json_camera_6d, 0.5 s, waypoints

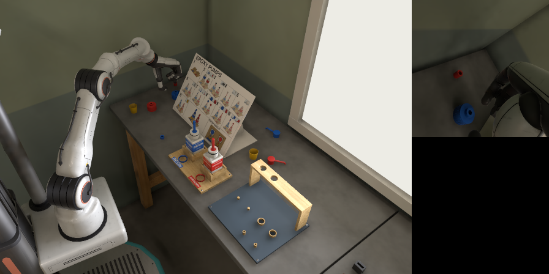R -175 -254 1801, 23 80 55, 57 -57 59, 32, tips 22 29 160, 22 104 161, 9 61 105, -14 57 94, -31 55 85. Base. Camera 1942, -1 -73 -68
{"arm": {"position": [-0.175, -0.254, 1.801], "rotation": [-0.790, -0.178, 0.587, 0.569, -0.570, 0.593], "gripper": 0.032, "thumb": [0.022, 0.029, 0.160], "index": [0.022, 0.104, 0.161], "middle": [0.009, 0.061, 0.105], "ring": [-0.014, 0.057, 0.094], "little": [-0.031, 0.055, 0.085]}, "base": [0.000, 0.000, 0.000]}

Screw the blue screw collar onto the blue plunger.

{"arm": {"position": [-0.147, -0.240, 1.833], "rotation": [-0.789, -0.182, 0.586, 0.568, -0.581, 0.584], "gripper": 0.033, "thumb": [0.022, 0.029, 0.160], "index": [0.022, 0.104, 0.161], "middle": [0.009, 0.062, 0.105], "ring": [-0.015, 0.057, 0.094], "little": [-0.030, 0.055, 0.084]}, "base": [0.000, 0.000, 0.000]}
